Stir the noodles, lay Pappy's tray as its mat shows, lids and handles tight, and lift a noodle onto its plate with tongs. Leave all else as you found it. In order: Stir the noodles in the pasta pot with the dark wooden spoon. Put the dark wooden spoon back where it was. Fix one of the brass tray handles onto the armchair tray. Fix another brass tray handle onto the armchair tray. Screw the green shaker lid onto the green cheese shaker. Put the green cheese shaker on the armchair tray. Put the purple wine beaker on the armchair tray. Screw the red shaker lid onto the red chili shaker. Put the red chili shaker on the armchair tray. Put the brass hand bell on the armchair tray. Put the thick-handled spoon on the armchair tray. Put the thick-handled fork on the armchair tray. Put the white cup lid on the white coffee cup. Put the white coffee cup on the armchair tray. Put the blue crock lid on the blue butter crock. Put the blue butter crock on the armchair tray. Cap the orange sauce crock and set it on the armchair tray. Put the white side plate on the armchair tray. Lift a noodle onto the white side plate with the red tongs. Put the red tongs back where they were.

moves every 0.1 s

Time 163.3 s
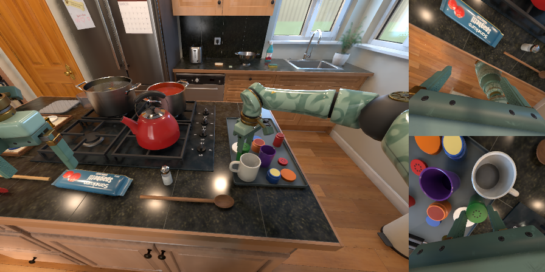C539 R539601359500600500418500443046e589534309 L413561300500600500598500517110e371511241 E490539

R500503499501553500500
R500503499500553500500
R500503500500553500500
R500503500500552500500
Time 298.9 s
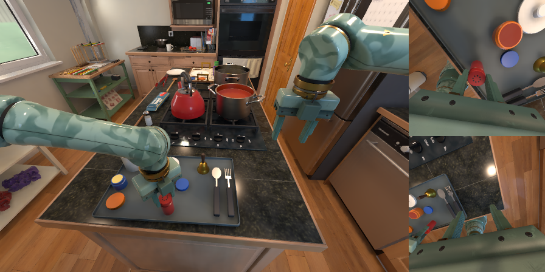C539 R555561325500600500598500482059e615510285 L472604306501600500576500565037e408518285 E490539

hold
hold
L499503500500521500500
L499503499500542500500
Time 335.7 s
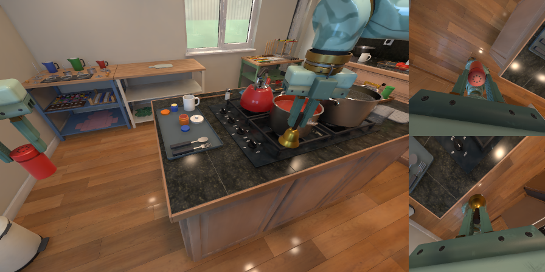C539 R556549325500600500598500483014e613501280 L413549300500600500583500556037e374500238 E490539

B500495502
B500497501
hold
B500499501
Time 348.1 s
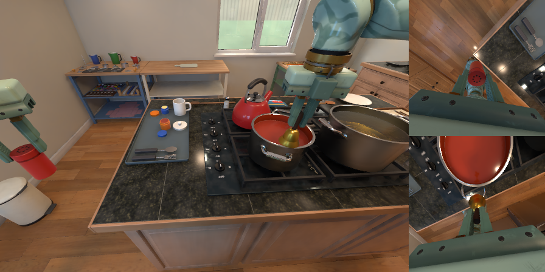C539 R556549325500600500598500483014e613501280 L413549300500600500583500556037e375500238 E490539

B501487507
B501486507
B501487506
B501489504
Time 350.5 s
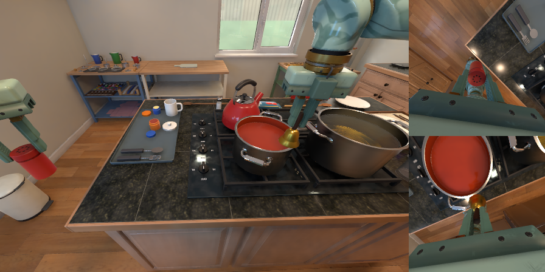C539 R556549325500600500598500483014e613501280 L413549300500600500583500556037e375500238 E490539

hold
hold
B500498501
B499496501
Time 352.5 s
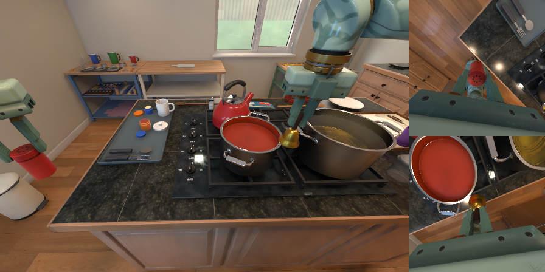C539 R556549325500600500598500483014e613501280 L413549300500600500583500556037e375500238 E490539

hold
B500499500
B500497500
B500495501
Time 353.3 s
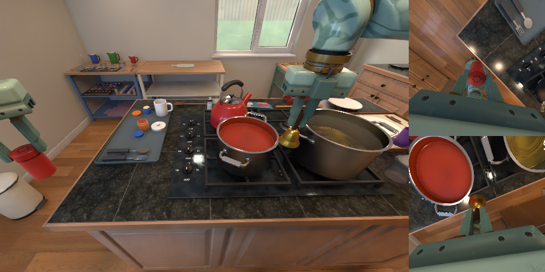C539 R556549325500600500598500483014e613501280 L413549300500600500583500556037e374500238 E490539

B498490501
B498490501
B499490501
B499490500
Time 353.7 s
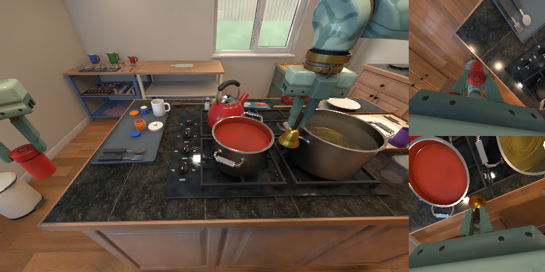C539 R556549325500600500598500483014e612501280 L413549300500600500583500556037e374500239 E490539

B499490501
B499490501
B499491501
B499493500
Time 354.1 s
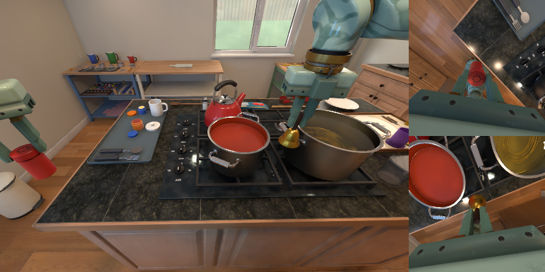C539 R556549325500600500598500483014e612501280 L413549300500600500583500556037e374500238 E490539

B499494500
B499496500
B500497500
hold
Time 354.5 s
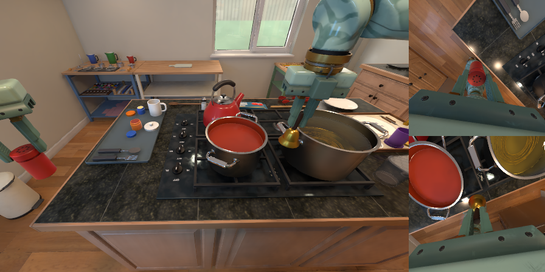C539 R556549325500600500598500483014e613501280 L413549300500600500583500556037e375500238 E490539

hold
B499498501
B499496501
B499494500
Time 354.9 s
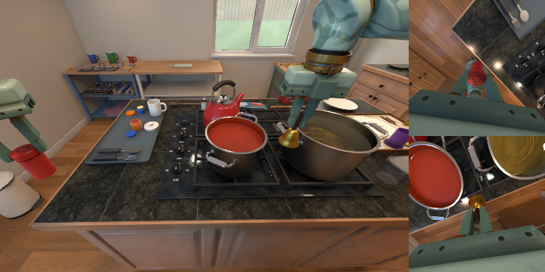C539 R556549325500600500598500483014e613501280 L413549300500600500583500556037e375500238 E490539

B499493500
B499492501
B499491501
B499490501
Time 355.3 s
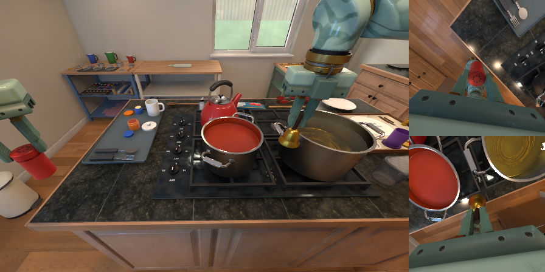C539 R556549325500600500598500483014e613501280 L413549300500600500583500556037e374500238 E490539

B499490501
B499490501
B498490500
B498490500
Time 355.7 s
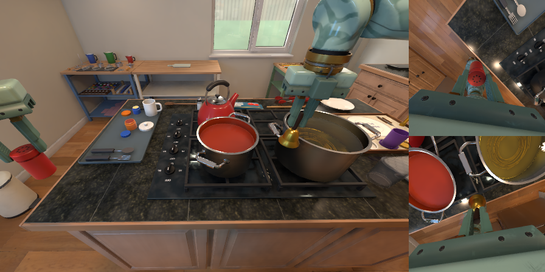C539 R556549325500600500598500483014e612501280 L413549300500600500583500556037e374500238 E490539

B499490501
B499491501
B499492501
B499494500
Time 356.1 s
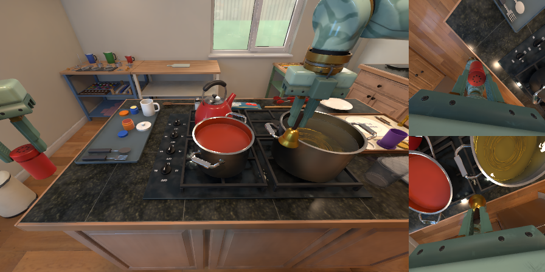C539 R556549325500600500598500483014e612501280 L413549300500600500583500556037e374500238 E490539

B499495500
B499496500
hold
hold
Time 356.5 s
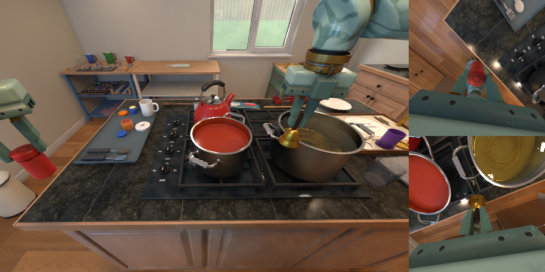C539 R556549325500600500598500483014e613501280 L413549300500600500583500556037e375500238 E490539

B500499500
B500497500
B500495500
B499494501
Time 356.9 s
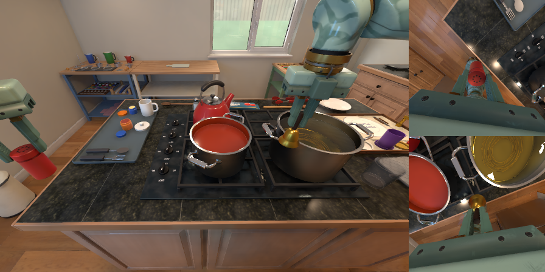C539 R556549325500600500598500483014e613501280 L413549300500600500583500556037e374500238 E490539

B499492501
B499491501
B499490500
B498490501
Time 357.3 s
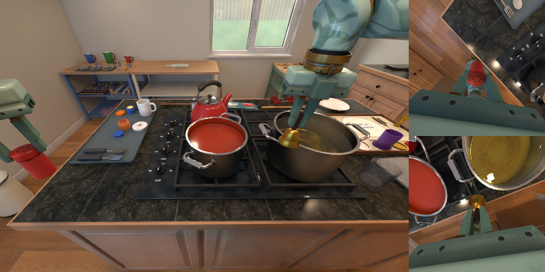C539 R556549325500600500598500483014e612501280 L413549300500600500583500556037e374500238 E490539

B498490501
B499490501
B499490500
B499490501
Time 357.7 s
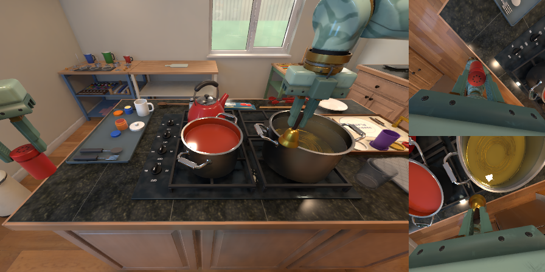C539 R556549325500600500598500483014e613501280 L413549300500600500583500556037e375500238 E490539

B499491501
B499492501
B499493500
B499494500
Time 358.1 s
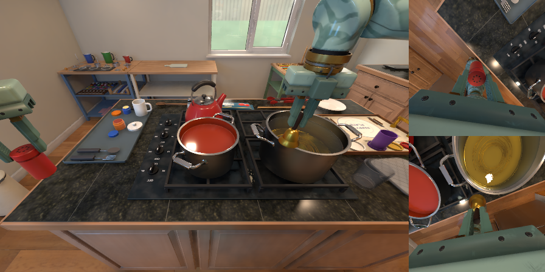C539 R556549325500600500598500483014e613501280 L413549300500600500583500556037e374500238 E490539

B499495500
hold
hold
B500499500
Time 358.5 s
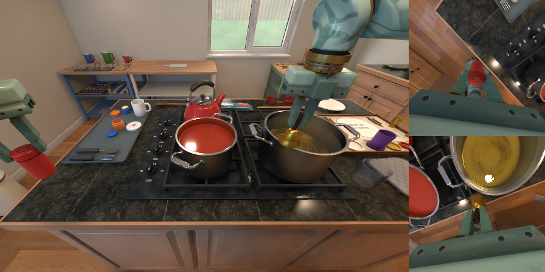C539 R556549325500600500598500483014e613501280 L413549300500600500583500556037e375500238 E490539

B500498500
B500496500
B499494501
B499493501
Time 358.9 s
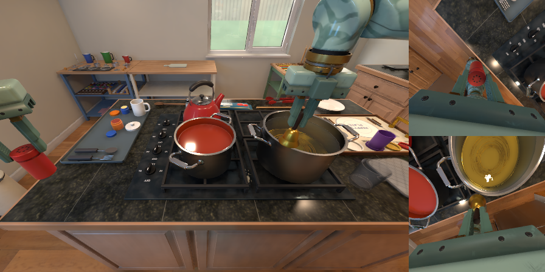C539 R556549325500600500598500483014e613501280 L413549300500600500583500556037e374500238 E490539

B499492501
B499491500
B499490501
B499489501
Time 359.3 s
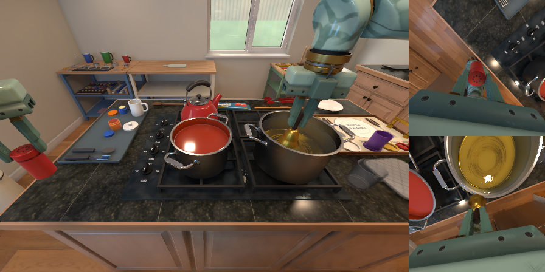C539 R556549325500600500598500483014e612501280 L413549300500600500583500556037e374500238 E490539

B498489501
B498490500
B499490500
B499490501
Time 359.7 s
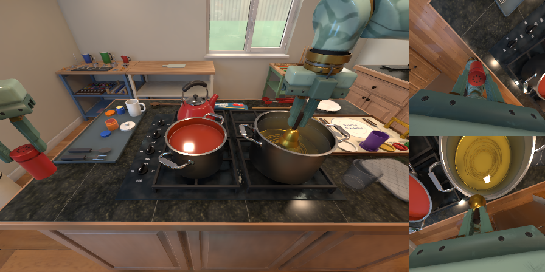C539 R556549325500600500598500483014e613501281 L413549300500600500583500556037e375500239 E490539

B499491501
B499493501
B499494500
B499495500
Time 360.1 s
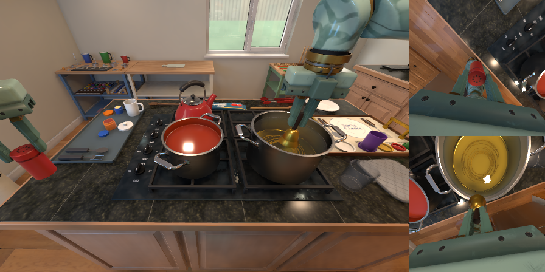C539 R556549325500600500598500483014e613501280 L413549300500600500583500556037e375500238 E490539

B500500500
hold
hold
hold
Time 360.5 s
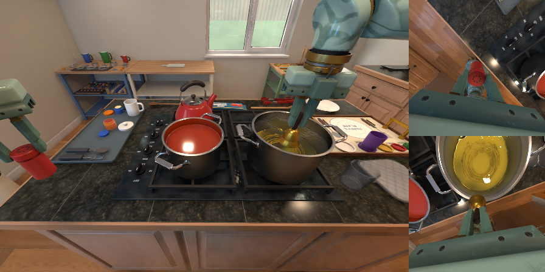C539 R556549325500600500598500483014e613501280 L413549300500600500583500556037e375500238 E490539

hold
hold
hold
L499499499500505500500
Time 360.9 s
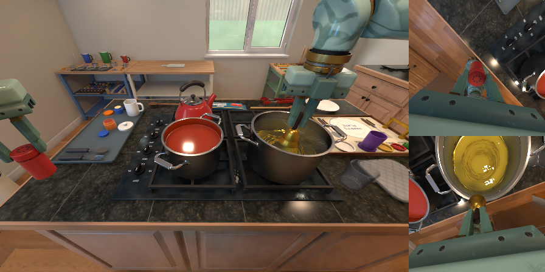C539 R556549325500600500598500483014e613501280 L413549300500600500583500555037e375500238 E490539

L500497499500510500500
L501495499500514500500
L500495500500517500500
L500495500500519500500
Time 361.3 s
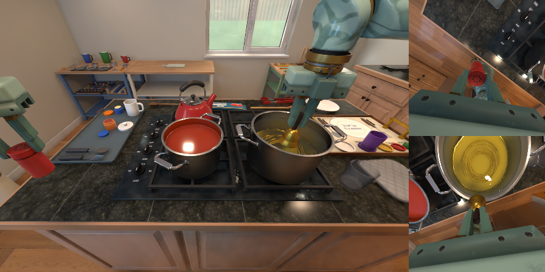C539 R556549325500600500598500483014e613501280 L413547300500600500593500536037e374501239 E490539

L500495499500519500500
L500494499500519500500
L500494499500520500500
L500494499500520500500
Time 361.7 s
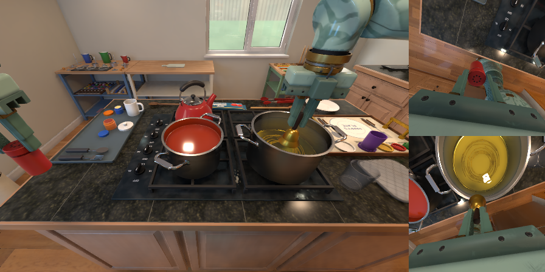C539 R556549325500600500598500483014e613501280 L413545300500600500600500508037e374502240 E490539

L500494500500519500500
L500494500500519500500
L501494499500519500500
L501494499500519500500
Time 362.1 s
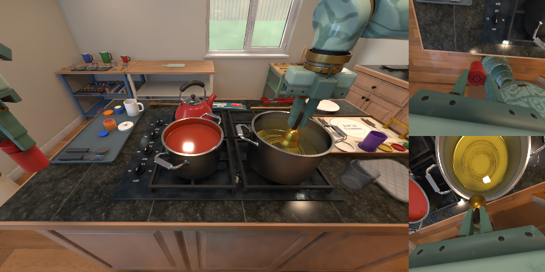C539 R556549325500600500598500483014e613501280 L413543300500600500599500484037e374503241 E490539

L500494499500519500500
L500494499500519500500
L500494500501519500500
L500495500501519500500e502494498
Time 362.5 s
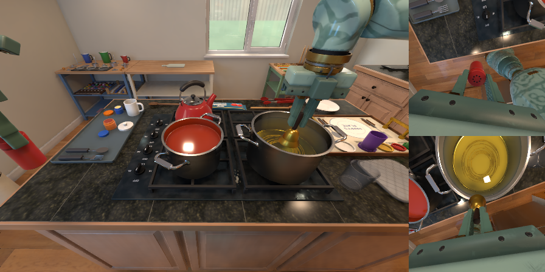C539 R556549325500600500598500483014e613501280 L414541300500600500590500457037e374504241 E490539

L500495499500519500500e505485493
L501494499500519500500e509478490
L500494499501518500500e509480490
L499495499501511500500e505488493
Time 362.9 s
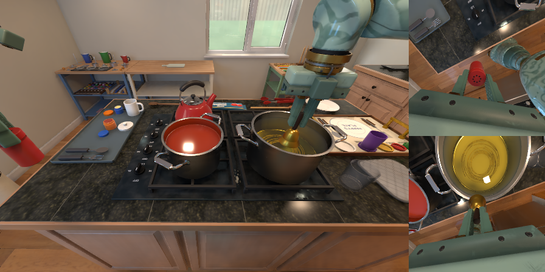C539 R556549325500600500598500483014e613501280 L413538300500600501574501432037e377497238 E490539

L499498499500504500500e501496498
Le500499500
L500500500
hold
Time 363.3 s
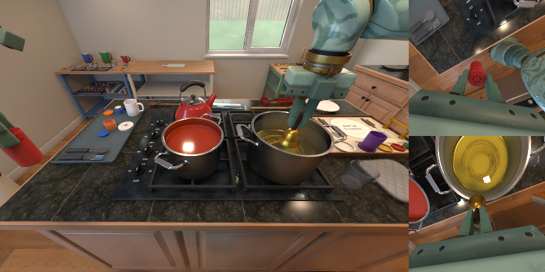C539 R556549325500600500598500483014e613501280 L413539300500600500573500431037e377496238 E490539

hold
hold
hold
L499499499
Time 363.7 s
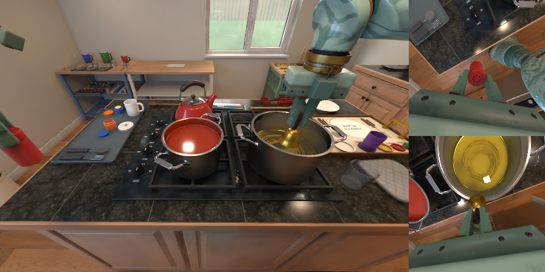C539 R556549325500600500598500483014e613501280 L413539300500600500573500431037e377496238 E490539

hold
hold
hold
L500499499500518500500e499502500
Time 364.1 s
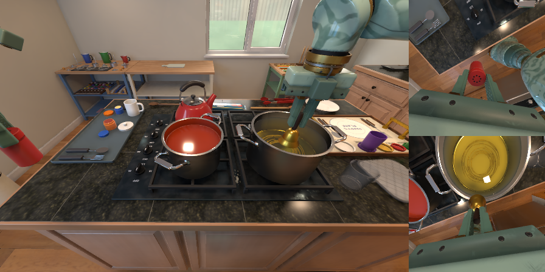C539 R556549325500600500598500483014e613501280 L413539300500600500571500430037e377496237 E490539

L500499499500533500500e499502500
L500500500500526500500
hold
L500499499
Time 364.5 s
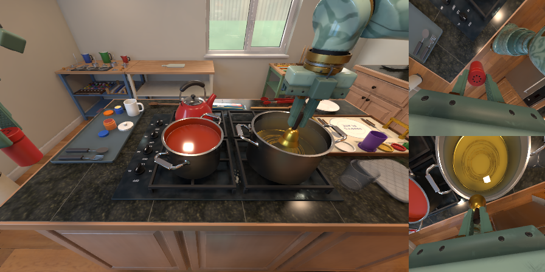C539 R556549325500600500598500483014e613501280 L413539300500600500547500412037e377497238 E490539

hold
L500499499
B500498499
B500492496
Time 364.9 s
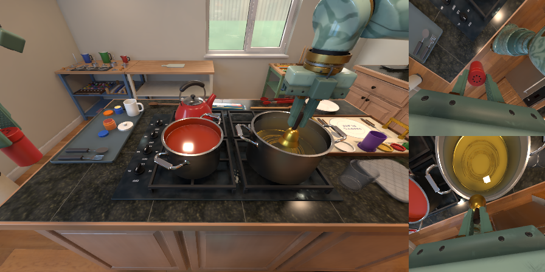C539 R556549325500600500598500483014e613501280 L413539300500600500548500412037e377497238 E490539

B501485493
B501478490
B501471487
B500465484
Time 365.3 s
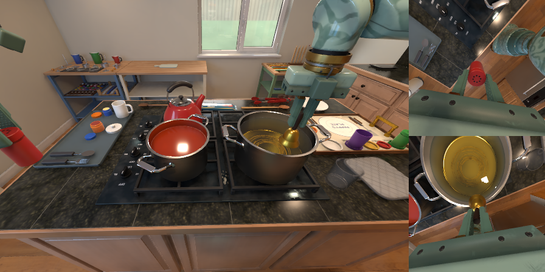C539 R556549325500600500598500483014e611501281 L413539300500600500548500412037e375497237 E490539

B500460481
B501456479
B501451477
B501447475
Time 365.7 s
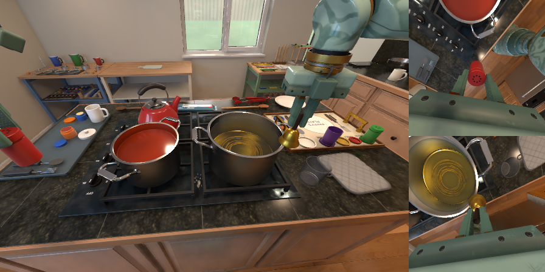C539 R556549325500600500598500483014e610501281 L413539300500600500548500412037e374497236 E490539

B500443474
B500442473
B500440472
B501439471
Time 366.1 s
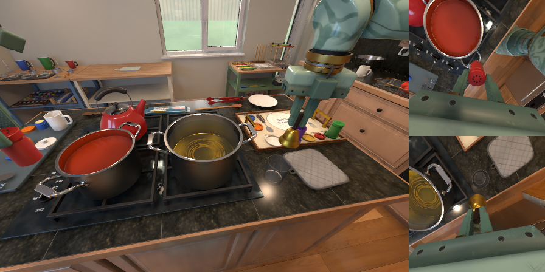C539 R556549325500600500598500483014e609501281 L413538300500600500548500412037e374497236 E490539

B501439471
B500440472
B500441473
B500443474
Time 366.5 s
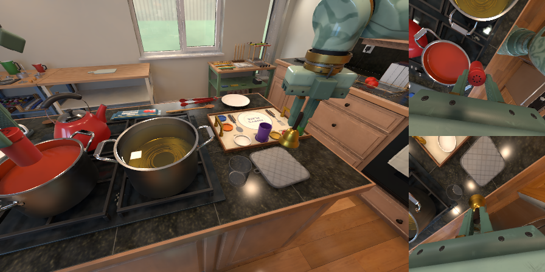C539 R556549325500600500598500483014e609501281 L413538300500600500548500412037e373497236 E490539

B501446475
B501450476
B501454478
B500460481
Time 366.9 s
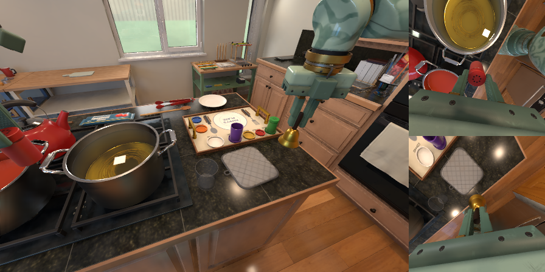C539 R556549325500600500598500483014e613501280 L413538300500600500548500412037e376497237 E490539

B500465484
B501470486
B501476489
B500483492
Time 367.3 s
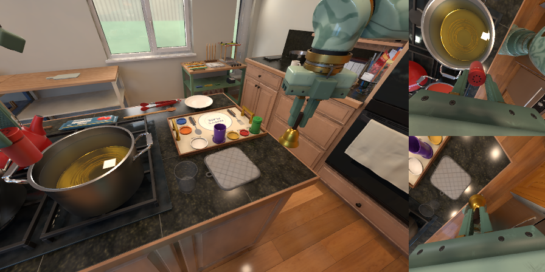C539 R556549325500600500598500483014e611501280 L413538300499600500548500412037e375497237 E490539

B500490495
hold
B502494498
B505487495
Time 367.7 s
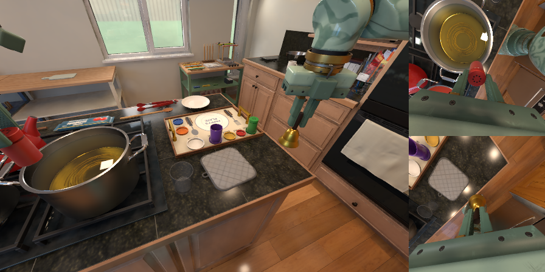C539 R556548325500600500598500483014e613501281 L413539300500600500548500412037e377497238 E490539

B509477491
B512468488
B514460485
B516453482
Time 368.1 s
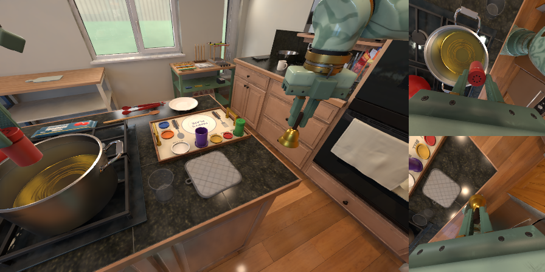C539 R556549325500600500598500483014e610501280 L413539300500600500548500412037e375497236 E490539

B519446479
B521441477
B522437476
B522434475
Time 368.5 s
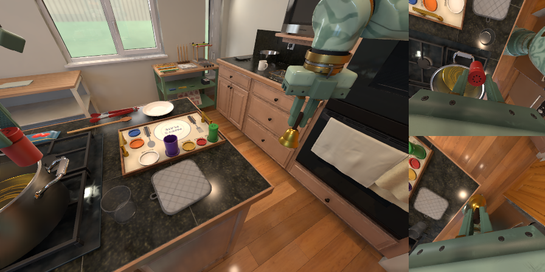C539 R556549325500600500598500483014e609501279 L413539300500600500548500412037e373497234 E490539

B523432474
B523431473
B523432474
B522435475
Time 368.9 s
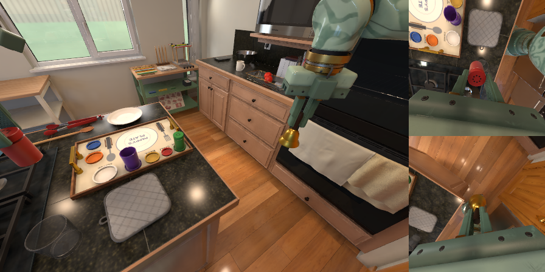C539 R556549325500600500598500483014e613501280 L413538300500600500548500412037e377497238 E490539

B521438476
B520443478
B518448480
B516455483
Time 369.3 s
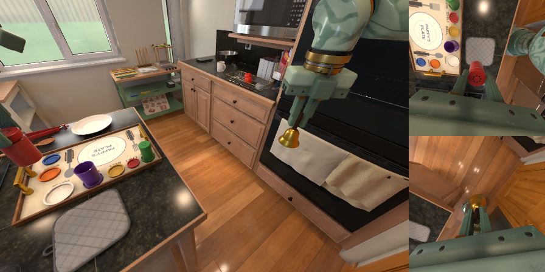C539 R556549325500600500598500483014e610501280 L413538300500600500548500412037e374496235 E490539

B514462485
B511471488
B507479492
B504488496
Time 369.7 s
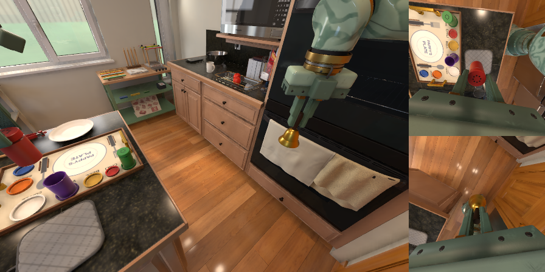C539 R556549325500600500598500483014e612501280 L413538300499600500548500412037e376496237 E490539

hold
hold
hold
hold
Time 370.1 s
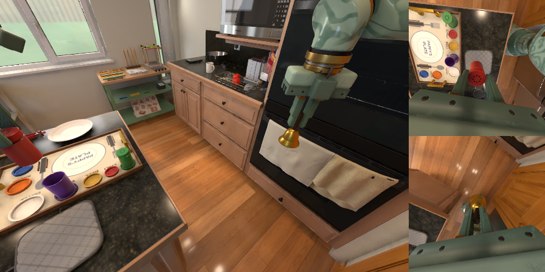C539 R556549325500600500598500483014e613501280 L413539300500600500548500412037e377497238 E490539

hold
hold
hold
hold
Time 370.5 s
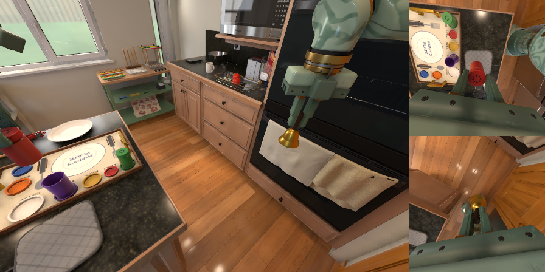C539 R556549325500600500598500483014e613501280 L413538300500600500548500412037e377497238 E490539

L500507508500501500500
L500515517500503500500
L500525527500504500500
L499531534500505500500
